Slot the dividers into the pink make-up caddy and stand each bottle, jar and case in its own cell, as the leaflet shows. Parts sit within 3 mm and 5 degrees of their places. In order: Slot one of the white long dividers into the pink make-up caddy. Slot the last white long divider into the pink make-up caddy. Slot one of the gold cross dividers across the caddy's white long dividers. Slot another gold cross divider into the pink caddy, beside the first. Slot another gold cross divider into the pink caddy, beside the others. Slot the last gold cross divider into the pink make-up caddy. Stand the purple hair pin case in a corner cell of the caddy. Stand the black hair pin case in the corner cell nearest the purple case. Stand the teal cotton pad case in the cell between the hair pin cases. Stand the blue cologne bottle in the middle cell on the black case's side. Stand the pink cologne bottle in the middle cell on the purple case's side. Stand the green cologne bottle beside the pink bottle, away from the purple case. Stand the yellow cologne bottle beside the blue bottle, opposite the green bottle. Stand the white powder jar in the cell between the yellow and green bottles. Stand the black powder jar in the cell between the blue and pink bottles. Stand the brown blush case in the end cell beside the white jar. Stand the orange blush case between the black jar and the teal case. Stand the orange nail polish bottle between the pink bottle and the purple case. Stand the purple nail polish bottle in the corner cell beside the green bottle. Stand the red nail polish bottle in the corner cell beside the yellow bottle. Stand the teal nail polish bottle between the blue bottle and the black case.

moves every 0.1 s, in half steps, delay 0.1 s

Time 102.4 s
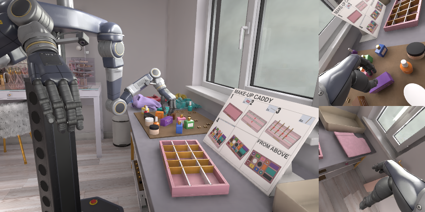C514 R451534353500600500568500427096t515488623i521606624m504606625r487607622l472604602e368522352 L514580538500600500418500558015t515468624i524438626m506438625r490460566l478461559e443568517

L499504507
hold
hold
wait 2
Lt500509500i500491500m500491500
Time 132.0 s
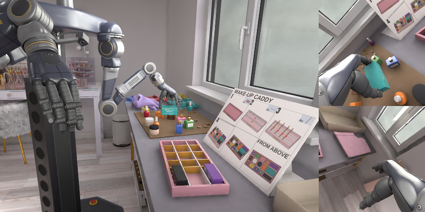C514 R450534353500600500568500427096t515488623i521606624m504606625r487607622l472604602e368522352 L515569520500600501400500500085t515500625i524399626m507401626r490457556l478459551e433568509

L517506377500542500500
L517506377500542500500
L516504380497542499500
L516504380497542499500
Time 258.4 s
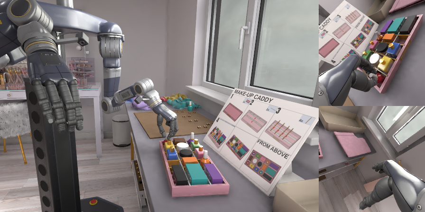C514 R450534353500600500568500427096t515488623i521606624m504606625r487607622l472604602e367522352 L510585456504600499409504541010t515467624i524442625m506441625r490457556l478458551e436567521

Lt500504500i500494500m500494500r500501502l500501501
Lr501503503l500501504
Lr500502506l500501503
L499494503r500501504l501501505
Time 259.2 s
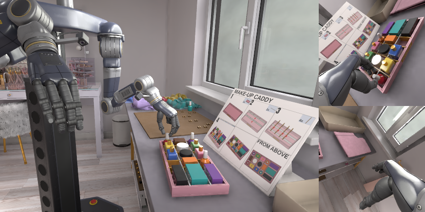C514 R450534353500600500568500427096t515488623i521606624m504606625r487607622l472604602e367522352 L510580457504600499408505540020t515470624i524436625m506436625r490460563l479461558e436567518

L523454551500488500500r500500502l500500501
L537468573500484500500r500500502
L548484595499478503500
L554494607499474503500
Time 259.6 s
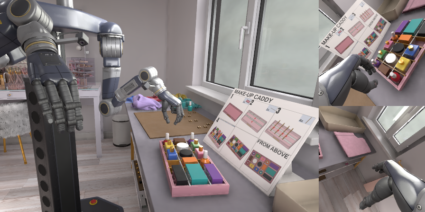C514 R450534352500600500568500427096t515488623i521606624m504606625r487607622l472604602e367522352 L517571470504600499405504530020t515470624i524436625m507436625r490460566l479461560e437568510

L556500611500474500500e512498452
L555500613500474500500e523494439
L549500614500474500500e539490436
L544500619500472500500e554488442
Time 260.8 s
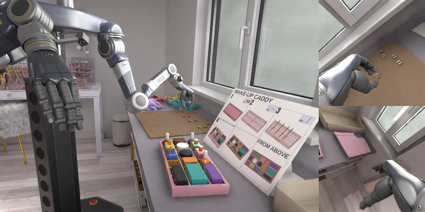C514 R451534353500600500568500427096t515488623i521606624m504606625r487607622l472604602e367522352 L545572552501600499406501467020t515470624i524436625m507436625r490460566l479461560e479555491

L526502623502472499500e571462547
L526500623502472499500e564460555
L526500623503472501500
L528500622503474501500
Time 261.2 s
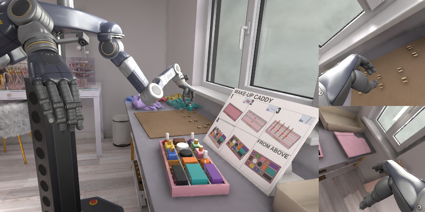C514 R451534353500600500568500427096t515488623i521606624m504606625r487607622l472604602e367522352 L550572576501600498413500450020t515470624i524436625m507436625r490460566l479461560e491548500

L528502622503474501500
L527502621503472501500
L526502619502472499500
L523504607504476498500
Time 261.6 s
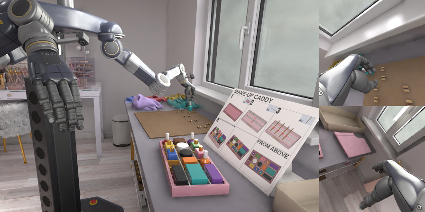C514 R451534353500600500568500427096t515488623i521606624m504606625r487607622l472604602e367522352 L557573607500600498427499432020t515470624i524436625m507436625r490460566l479461560e501534524

L519508587504480500500
L514510560504486500500
L508510534502492499500
L505508513
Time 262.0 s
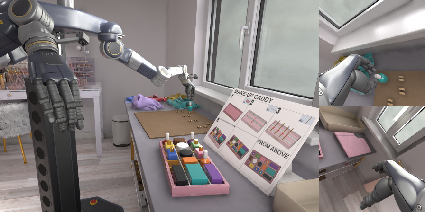C514 R451534353500600500568500427096t515488623i521606624m504606625r487607622l472604602e367522352 L560575621499600499434499425020t515470624i524436625m507436625r490460566l479461560e501528536

hold
L499500498
L499500498502500499500
hold
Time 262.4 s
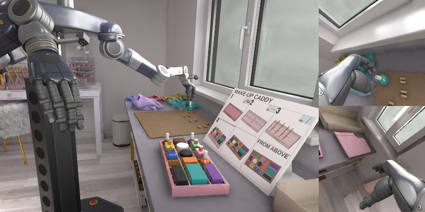C514 R451534353500600500568500427096t515488623i521606624m504606625r487607622l472604602e367522352 L560576622500600500435500424020t515470624i524436625m507436625r490460566l479461560e501527538

L497498499
hold
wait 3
L498498496
hold
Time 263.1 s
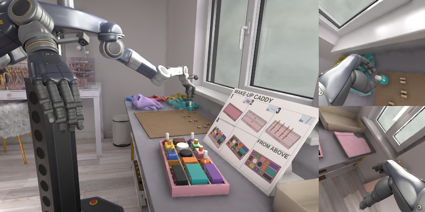C514 R451534353500600500568500427096t515488623i521606624m504606625r487607622l472604602e367522352 L560576622500600500435500424020t515470624i524436625m507436625r490460566l479461560e501528538

hold
hold
L496506502
L496516502
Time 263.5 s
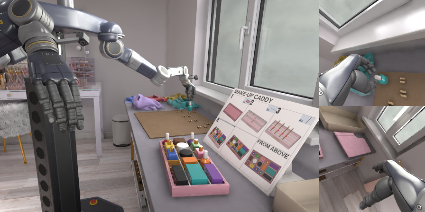C514 R451534353500600500568500427096t515488623i521606624m504606625r487607622l472604602e367522352 L560576621500600500435500424020t515470624i524436625m507436625r490460566l479461560e501528537

L498526501
L498532501
L498528501
L498518501
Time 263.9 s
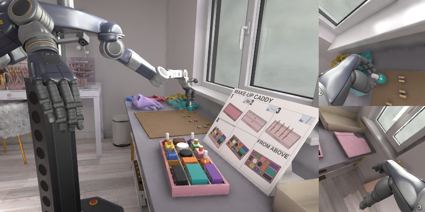C514 R451534353500600500568500427096t515488623i521606624m504606625r487607622l472604602e367522352 L560583622500600500435500424020t515470624i524436625m507436625r490460566l479461560e499530539

L497506499
hold
hold
hold
Lt500497500i500504500m500504500
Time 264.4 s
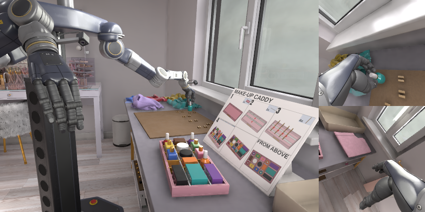C514 R451534353500600500568500427096t515488623i521606624m504606625r487607622l472604602e367522352 L560584622500600500435500424020t515470624i524436625m507436625r490460566l479461560e499530539

Lt500496500m500505500
Li500505500m500505500
Lt500497500i500505500m500504500
Lt500497500
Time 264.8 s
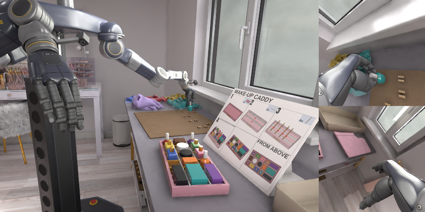C514 R451534353500600500568500427096t515488623i521606624m504606625r487607622l472604602e367522352 L560584622500600500435500424011t515467624i524440625m507441625r490460566l479461560e499530539

Lt500497500
Lt501491497i499505498m499505498r500500499l500500499
Lt502481493i498510496m499510495r500500497l500500497
Lt503479492i498511496m499511495l501500497e505494497
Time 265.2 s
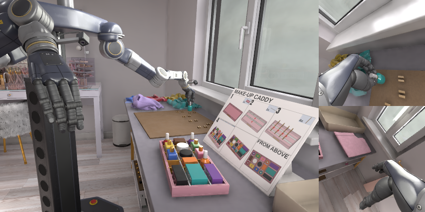C514 R451534353500600500568500427096t515488623i521606624m504606625r487607622l472604602e367522352 L560584622500600500435500424006t515464624i524443625m506443625r490460565l478461558e499530539

L497488499t502483493i498509496m499509495r500500497
L497476495i498509497m499510496r500500497l501499498
L495468480500502500500t501485495m500509496l501500498
L489462461500506500500r500500497l500500498
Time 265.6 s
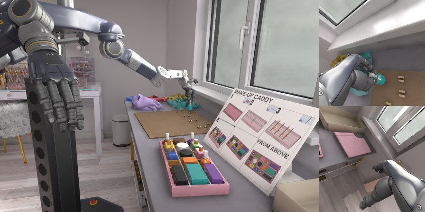C514 R451534353500600500568500427096t515488623i521606624m504606625r487607622l472604602e367522352 L560581621500600500435500424005t515463623i524443625m505444625r490460561l479460556e500529537

L484464432500512500500t501486495i498508497m500508496l500500498
L479470410500516500500t500488496i499507498m500507497r500499497l500500498
L474480390498520501500t500490496i499506498m500506497l500499498
L471488380497522499500t500491497r500499498l500499498e478546408
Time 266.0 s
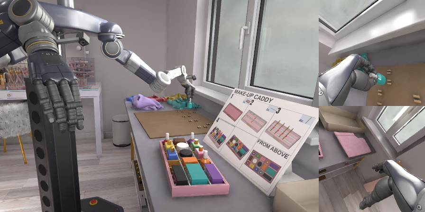C514 R451534353500600500568500427096t515488623i521606624m504606625r487607622l472604602e367522352 L557574604501600501428501431005t515464624i524444625m506443625r490460558l479460553e501535523

L472492378497522499500t500492497i499505498m500505497r500499499e468544409
L472490378498522501500m500505498l500499499e459542418
L471490376498522501500t500491497i499504498r499499499e449542425
L471492376498522501500t500489496i498505498m499506497r499499499e441540431
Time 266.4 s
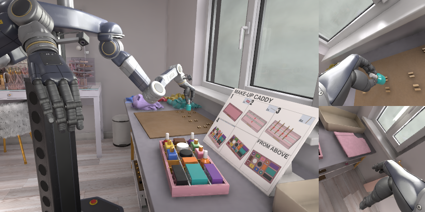C514 R451534353500600500568500427096t515488623i521606624m504606625r487607622l472604602e367522352 L551572577501600500417501444006t515465624i524444625m507443625r490459557l478459551e494546503

L472492378498522501500t500488496r500498499e436536440
L472492378498522501500e431534447
L472492378498522501500t500487496i499507498m500507497e425532457
L472492378497522499500t501486496e421530468
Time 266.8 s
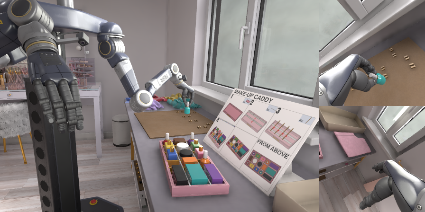C514 R451534353500600500568500427096t515488623i521606624m504606625r487607622l472604602e367522352 L544570549502600501409502459006t515464623i523444625m506444625r490457556l478459551e478554489

L472492378497522499500i499507497
L472492378498522501500t500487495
L472492378498522501500t500489497i498505498m500506497
L474492377498522501500t500491497
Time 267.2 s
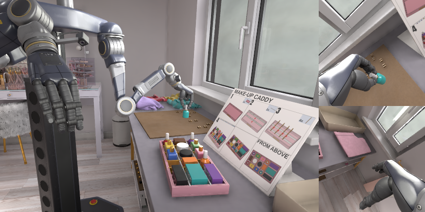C514 R450534353500600500568500427096t515488623i521606624m504606625r487607622l472604602e367522352 L538568522503600500403503474005t515464624i524444625m506443625r490457556l478459551e460561485

L474492377498522501500
L472492378498522501500t500492497i499505498m499505497e455506505
L472492378498522501500i499504499e464502500
L473492379498522501500e474500497
